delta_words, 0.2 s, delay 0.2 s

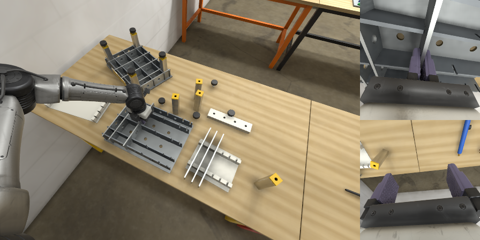R 539 395 53, 0 100 0, 92 0 -39, 94. L -175 645 373, 0 100 0, 90 0 -44, 5. Base. Head 23 60. Camera 705, 0 87 50, 100 0 0

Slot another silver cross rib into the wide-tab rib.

R right 0 L left 1 down 18 tipaway 0 close 5 B500500500
